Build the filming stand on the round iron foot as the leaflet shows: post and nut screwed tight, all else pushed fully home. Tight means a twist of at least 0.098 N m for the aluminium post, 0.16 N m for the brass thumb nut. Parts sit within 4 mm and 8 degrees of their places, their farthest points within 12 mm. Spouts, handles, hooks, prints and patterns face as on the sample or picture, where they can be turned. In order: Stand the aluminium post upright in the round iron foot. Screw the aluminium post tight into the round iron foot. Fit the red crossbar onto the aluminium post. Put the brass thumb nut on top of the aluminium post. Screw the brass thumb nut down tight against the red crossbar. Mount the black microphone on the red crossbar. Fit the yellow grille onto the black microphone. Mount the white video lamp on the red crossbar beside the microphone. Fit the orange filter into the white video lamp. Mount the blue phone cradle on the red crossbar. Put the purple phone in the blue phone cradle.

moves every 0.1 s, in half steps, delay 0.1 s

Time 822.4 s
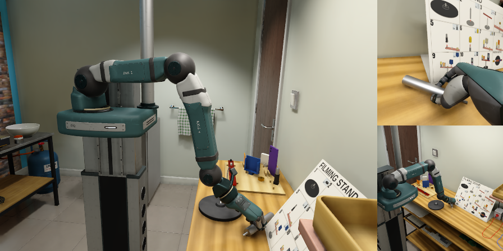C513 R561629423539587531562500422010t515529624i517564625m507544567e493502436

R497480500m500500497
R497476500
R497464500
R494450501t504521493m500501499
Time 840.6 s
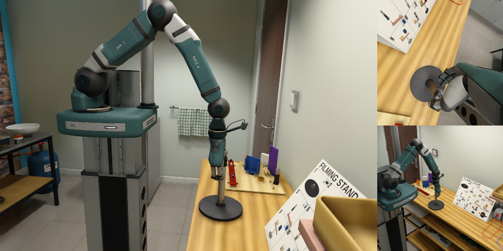C513 R534593452523580556469560426043t515518624i524576625m506576625e478460453

R512500501501380498500
R511500506500380500500
R511500509500382500500
R510500510500382500500
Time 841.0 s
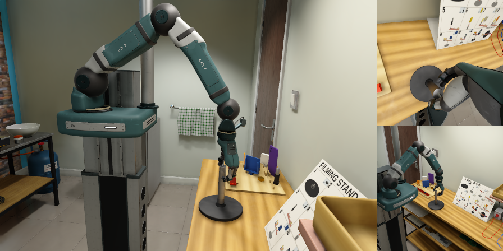C513 R534593452472580553537560429043t515518624i524576625m506576625e481464451

R507500510501380498500
R503500512500380500500
R500498513500382500500
R497498513500382500500
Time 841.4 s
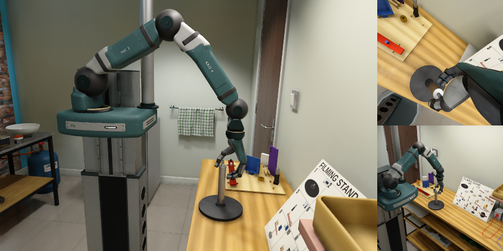C513 R535593453441580512578560484043t515518624i524576625m506576625e484468454

R495500514500380500500
R493500512500380500500
R490500510500382500500
R488500506500382500500
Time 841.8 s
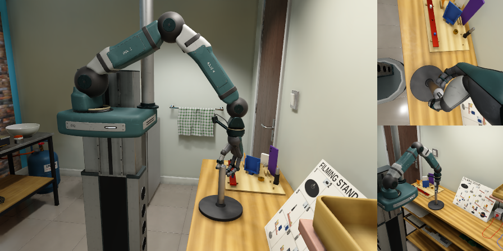C513 R535593454453580462562560550043t515518624i524576625m506576625e484468459

R486500505500382500500
R486500502500382500500
R486498499500380500500
R488498496500380500500
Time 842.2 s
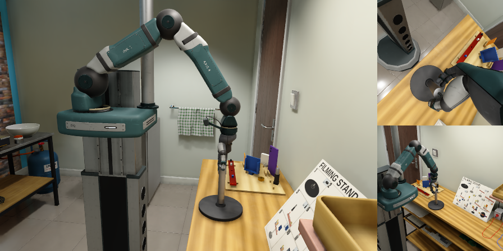C513 R534593454499580440501560580043t515518624i524576625m506576625e482465462

R488500493500382500500
R489500491500382500500
R491500488500380500500
R494500491500406500500
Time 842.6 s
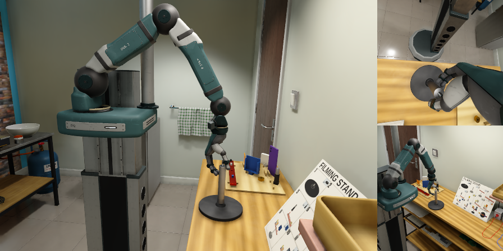C513 R533593453546580461440560552043t515518624i524576625m506576625e479460462

R498500496500454500500
hold
hold
hold
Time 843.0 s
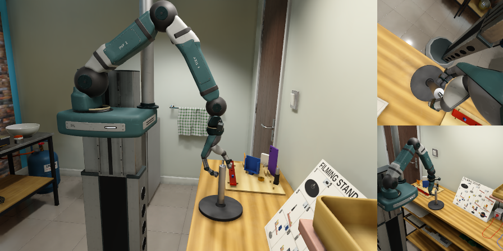C513 R533593453558580484423561522043t515518624i524576625m506576625e478459460

R497500500t500506500i500496500m500495500
R497502500
Rt500505500i500496500m500495500
R500502500500508500500t500499500i500496500m500495500
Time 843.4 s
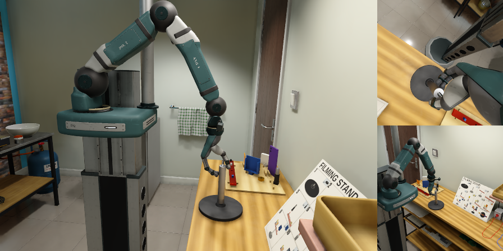C513 R533593453558580483424561522036t515521625i524572625m506571625e478459460

R501500506500546500500i500496500m500499500
R506500509500586500500i500496501
R510500510500608500500i500496501
R511500509500612500500t501502500i499500500m500498500
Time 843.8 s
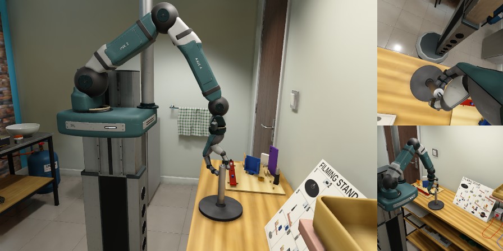C513 R533593454546580461439560552035t514519625i524568626m506571626e479460462

R512500507500612500500t501507499i499498499m500496499
R512502504500612500500t501508499
R513500500500612500500t500509499i500496499m500494499
R512500497500612500500t500509499i500495499
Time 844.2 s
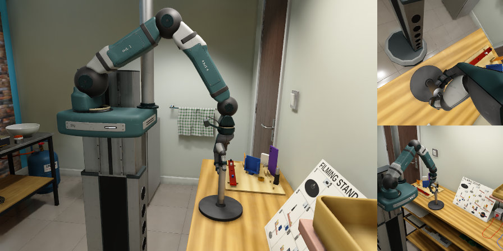C513 R534593454502580440497560580033t515521624i524568626m506570626e482464463

R512500494500612500500t500510498m500493498
R510502493500612500500t500511498i499495499
R509502492500612500500i499494498m500491497
R507500490500612500500t500513497
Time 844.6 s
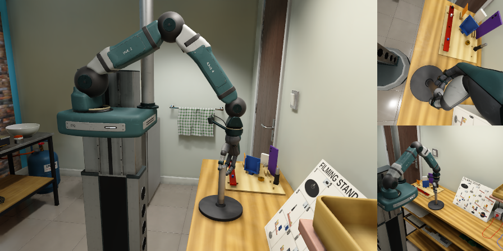C513 R535593454457580458557560556032t515522624i524567625m507570626e484468460

R504500488500612500500
R503500487500612500500
R500500487500612500500
R497500488500612500500
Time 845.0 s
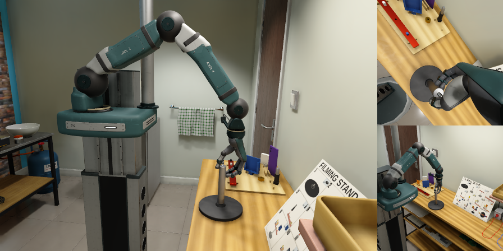C513 R535593453441580510579560487031t515522624i524566625m507570626e483468454

R494500488502612501500
R493500490500612503500
R490500490500612503500
R488500493502612501500
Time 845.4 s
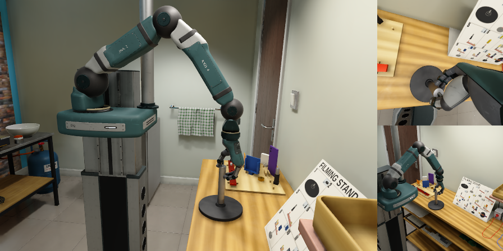C513 R534593452468580550544560433031t514522624i524566625m507570626e481464451

R488500496502612501500
R487500497502612501500
R487500500502612501500
R488500503502612501500
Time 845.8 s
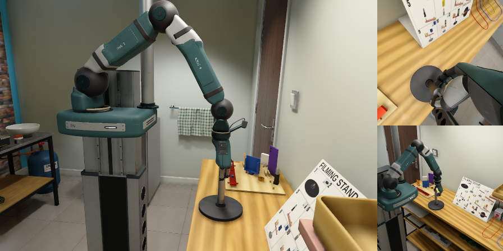C513 R534593452510580559489560421031t514522624i524566625m507570626e479461452

R490500507502612501500
R490500510502612501500
R491498511500612500500
R494498511500606500500
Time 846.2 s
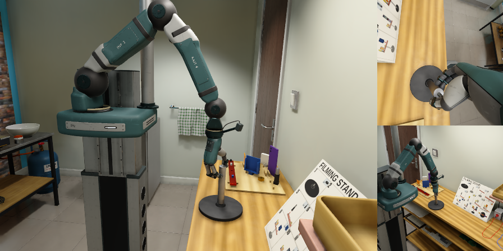C513 R533593453553580528429560463031t514522624i524566625m507570626e477459456

R497500508500566500500t502513498i499496500m499490497
R499500502500524497500
R500498500500504497500
hold
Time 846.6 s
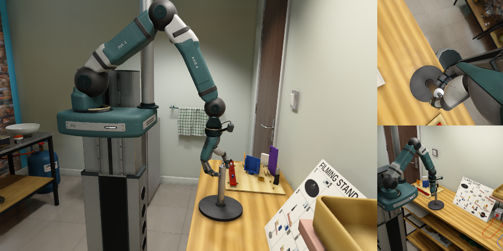C513 R533593453559580511421560485031t515522624i524567626m506570626e477459458

R500500500
Rt501509499i499496499m500493498
R500500500500498497500t500503499i500499499m500498499
R500500500500494497500t500499500i500501500m500501500
R501500498501488498500t500497500i500503500m500504500
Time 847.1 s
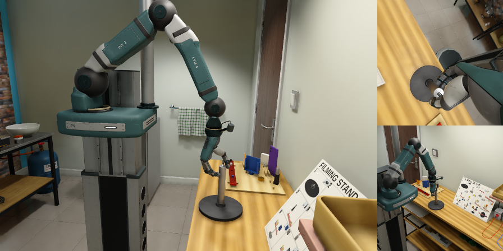C513 R533593453559580512422560484032t515522624i524567625m506570626e477459458

R500500497500478500500t500495500i500505500m500506500
R502500494500442500500t500495500i500510500
R506500489501404498500t500498500i500507500
R509500489501386498500i500503500
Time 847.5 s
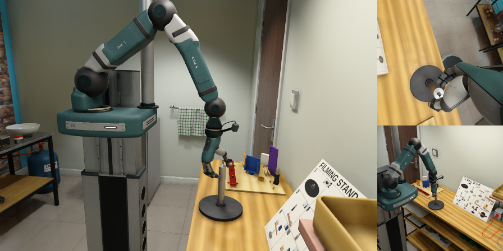C513 R533593453552580530430560460044t515517624i524575625m506576626e477459457

R510500490500380500500t500501500
R509500494500380500500
R512500497500380500500
R513498500500382500500
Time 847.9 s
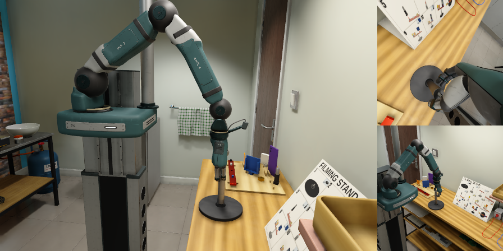C513 R534593452510580559486560421044t515517624i524576625m506576626e478461452

R513500503501382498500
R512500507501380498500
R510500510500380500500
R507500510500382500500
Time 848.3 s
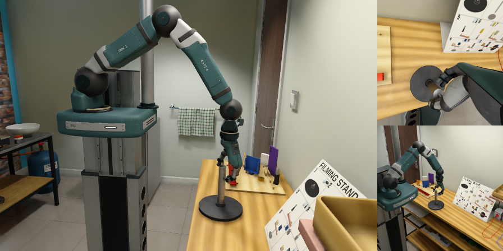C513 R535593452461580546552560439044t515517624i524576625m506576626e481465452

R504498511500382500500
R503498512500380500500
R499500514500380500500
R496500515500382500500
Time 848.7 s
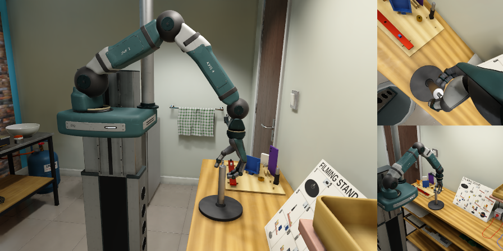C513 R535593453440580492579561510044t515517624i524576625m506576626e484468456

R495500514500382500500
R493500510500382500500
R490500507500382500500
R486498505500380500500
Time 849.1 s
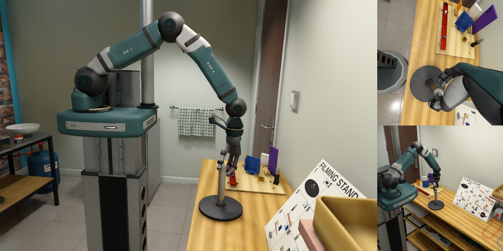C513 R534593454462580453550560562044t515517624i524576625m506576626e484468459

R486498505500380500500
R484500501500382500500
R487500497500382500500
R486500495500382500500
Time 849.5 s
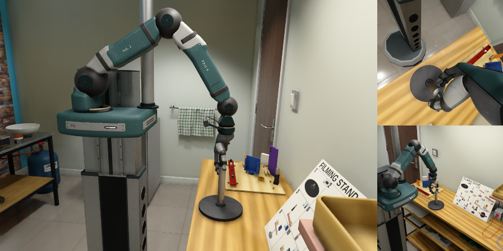C513 R533593454513580441484560578044t515517624i524576625m506576626e482464462

R489500491500380500500
R490500490500380500500
R493500490500390500500
R498500493500430500500
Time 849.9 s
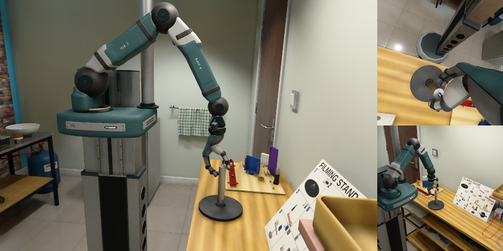C513 R533593453554580472430561537044t515517624i524576625m506576626e479460462

hold
hold
R499498502500500500500
hold
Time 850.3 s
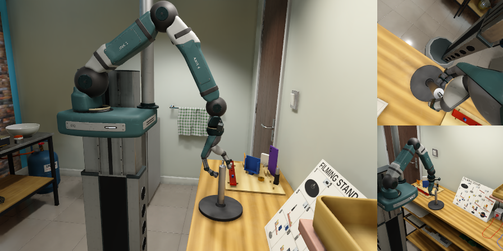C513 R533593453558580483423560522044t515517624i524576625m506576626e478459460

Rt500505500i500495500m500495500
R501502498
Rt500505500i500495500m500495500
Rt500499500i500494500m500495500
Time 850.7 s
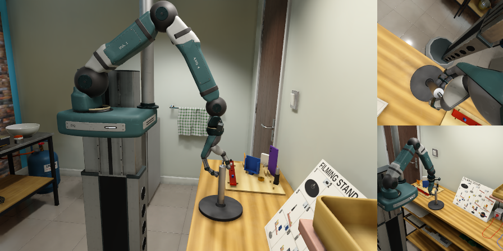C513 R533593453558580484423560522036t515521624i524572625m506572626e478459460

R499500502500508500500m500499500
R501500506500546500500i500494500
R506500509500588500500t501503500i499499500m500498499
R508500509500608500500t501507499i499497499m500496499
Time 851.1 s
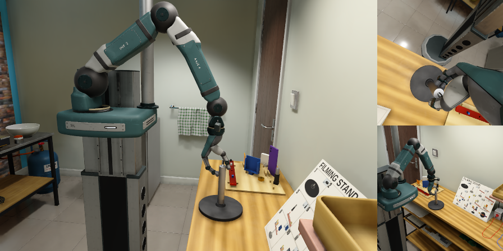C513 R533593453553580471430560539034t515519624i525567626m506571626e478460461

R511500509500612500500t501509499i499497499m500495499
R512500507500612500500t501509498i499495498m500494498
R513500503500612500500t500508499
R514500501500612500500t500509499m500493498
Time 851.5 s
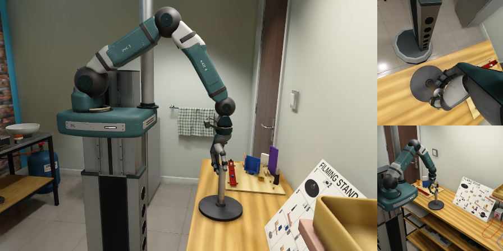C513 R533593454514580442481560578032t516522624i524567625m506571626e481463463

R514500498498612499500t499508499
R514500495498612499500t499509498i499495499
R510500493498612499500t499511498i499494499m500492498
R510500490498612499500
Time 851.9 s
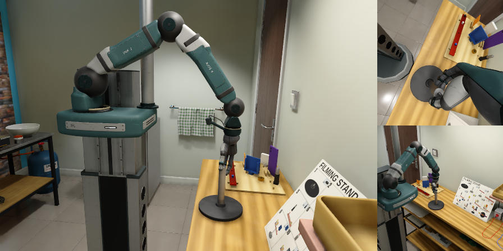C513 R534593454466580450544560566032t516522624i524567625m506571626e484467461

R509500489500612500500
R505500486500612500500m500492497
R504500485500612500500
R501500486500612500500
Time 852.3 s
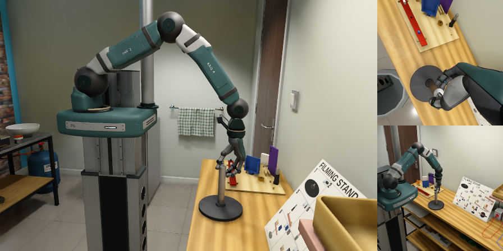C513 R535593453441580491579560512031t515522624i524566625m506570626e484469456

R497498485500612500500
R494498485502612501500
R491500488502612501500
R490500490502612501500
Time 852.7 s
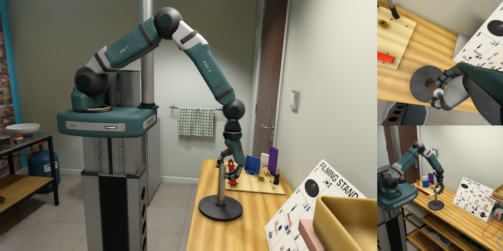C513 R535593453454580538562560450031t515522624i524566625m506570625e482466453

R488500493502612501500
R486500495502612501500
R487500497500612503500
R486498502502612501500
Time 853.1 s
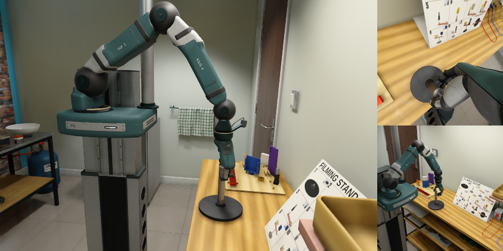C513 R534593452498580560505560420031t515522624i524566625m506570625e479462451

R486498505502612501500
R488500506502612501500
R490500507502612501500
R491498511500612500500
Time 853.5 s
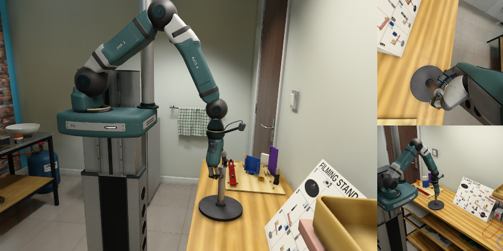C513 R533593452542580543444560443031t514522624i524566625m506570625e477459454

R494498511500606500500
R497500508500566500500
R498500503500524497500t500507498i499497499m500494498
R499498502500504497500m500494499
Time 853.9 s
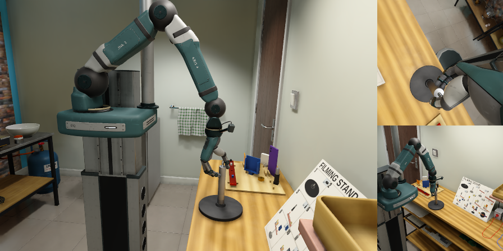C513 R533593453558580512421560485031t514522624i524566625m506570625e477459458

R500498500t500509498
Rt500508499
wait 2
R500498500500498497500t500504499i500498499m500497499
R500498500500494497500t500500499i500499500m500499500
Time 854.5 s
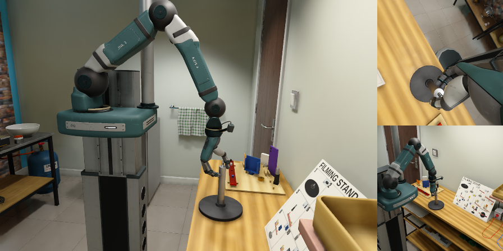C513 R533593453559580511421560485031t514522624i524567625m506570625e477459458

R500500500500488497500t500498500i500502500m500502500
R500500497500478500500t500496500i500504500m500504500
R502500494500442500500t500496500i500504500m500505500
R506500489500404500500
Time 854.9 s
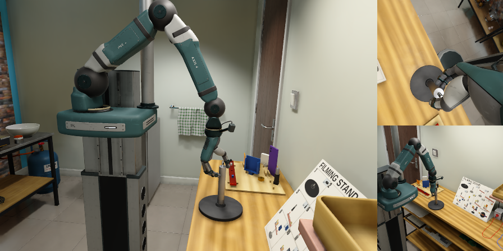C513 R533593453558580517423560478036t514520624i524569625m506572625e477459457

R509500489501386498500t500499500i500505500
R509500492501382498500
R509500494500380500500
R512500497500380500500m501500500
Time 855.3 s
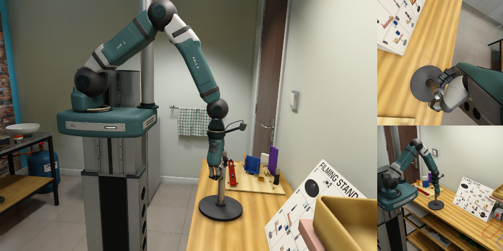C513 R533593452529580553461560430043t514517624i524574625m506575625e478460453

R513500500500380500500
R513500503500380500500
R512500507500382500500
R511500509500382500500
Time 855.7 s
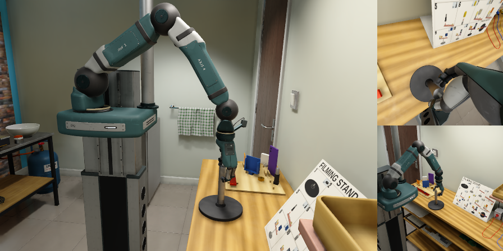C513 R534593452477580556529560426043t514517624i524575625m507575625e481464451

R507500510500380500500
R504498511501380498500
R502498514501382498500
R499498514500382500500
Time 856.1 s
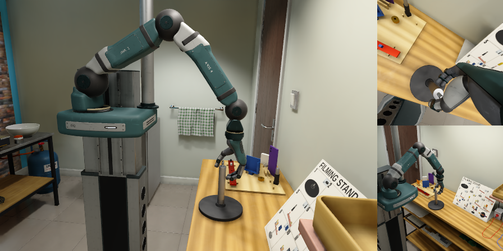C513 R535593453442580518576560476043t514517624i524575625m507575625e483468453

R496500512500380500500
R494500511500380500500
R491500511500382500500
R490500510500382500500
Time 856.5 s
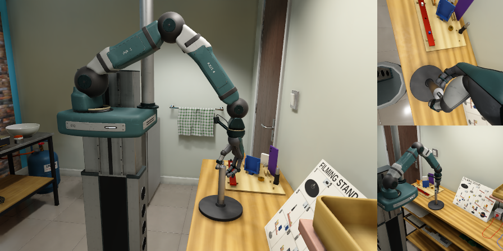C513 R535593453449580467567560543043t514517624i524575625m507575625e484468458

R488500506500382500500
R488500503500382500500
R484500501500380500500
R486498499500380500500
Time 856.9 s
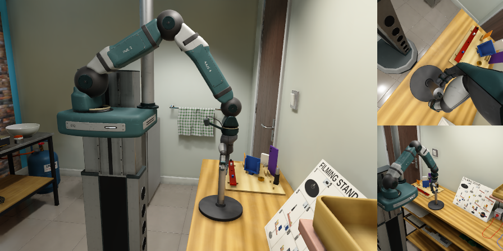C513 R534593454493580440510560579043t514517624i524575625m507575625e483465462

R486498495500382500500
R489500491500382500500
R491500488500382500500
R493500490500390500500
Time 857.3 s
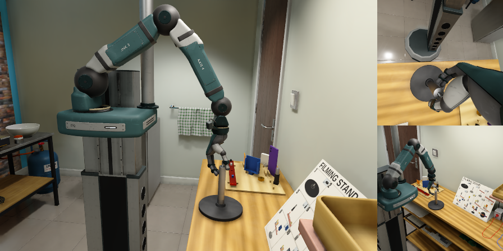C513 R533593454542580456445560558043t514517624i524575625m507575625e479461462

R496500495500430500500
R498500499500474500500
hold
hold
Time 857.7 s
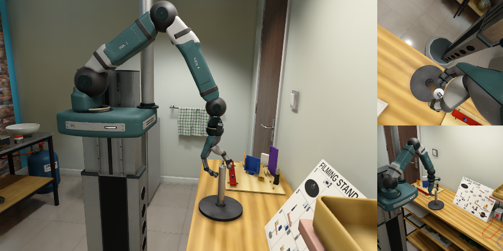C513 R533593453558580483424561522043t514517624i524575625m507575625e478459460

R501500498t501505500i500496500m500495500
R501502498
Ri500496500m500495500
R502500501500506500500t500503500i500496500m499500500
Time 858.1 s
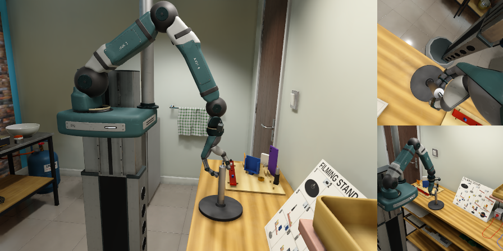C513 R533593453558580483424560522036t515521624i524572625m507572625e478460460

R504500505500546500500t500499500i500496500
R506500509500588500500i500496500
R507500510500608500500t500501500i499500500m500499499
R510500510500612500500t501506499i499498499m501496499
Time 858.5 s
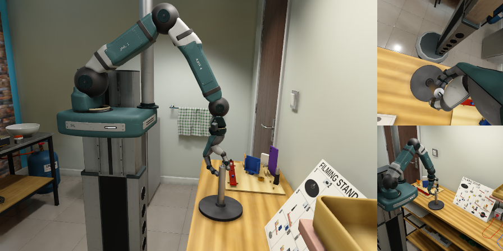C513 R533593453546580461440560552035t515520624i525568625m506572625e479461462

R512500507500612500500t501507499
R513500503500612500500t501507499i499497499
R513500500500612500500t500507499m500497499
R511500499500612500500t500508499i499496500m499496499
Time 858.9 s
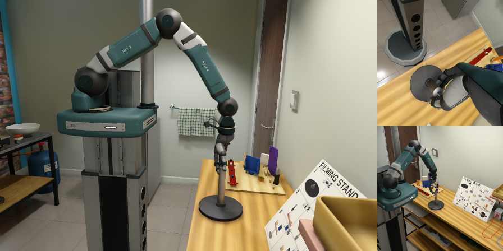C513 R534593454501580440497560580032t516522624i524569625m507571625e482465462

R511500496500612500500
R510500493500612500500m500496499
R510500490498612499500
R509502489500612500500t501510499i500495499m500495499
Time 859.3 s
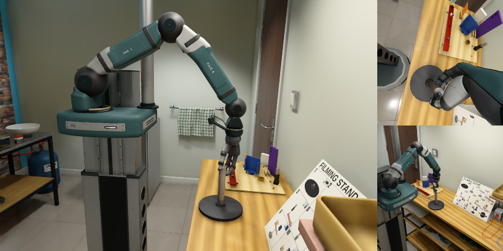C513 R535593453456580458557561556032t515522624i524569625m506570625e484468460

R506500489500612500500t501511498
R504500488500612500500t501512498m500495499
R500500487500612500500m500495498
R499500489500612500500
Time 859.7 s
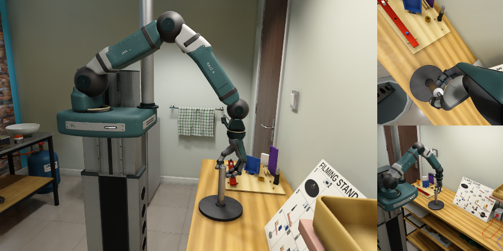C513 R535593453440580504580560495031t515522624i524568625m506570625e484469455

R497500488500612500500
R496500489500612500500
R492500491500612500500
R490500493502612501500
